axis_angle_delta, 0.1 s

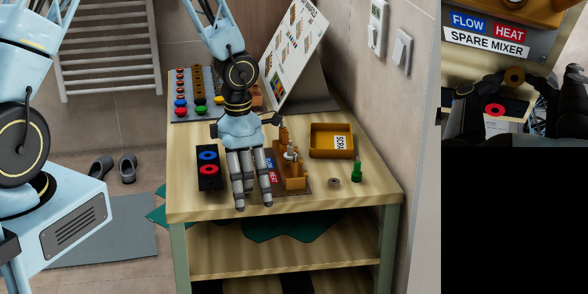R 558 -132 23, 0 0 -100, -65 -76 0, 42, tips 0 -34 176, 30 108 170, 0 31 178, -30 94 177. Camera -374 -780 724, 70 53 -47, 58 -82 -6

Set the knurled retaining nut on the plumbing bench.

position: 0.0 0.0 0.2; gripper: 5.1; thumb: 0.0 -0.6 0.0; index: 0.0 0.8 -0.5; middle: 0.0 0.6 0.0; ring: 0.0 1.4 -0.7
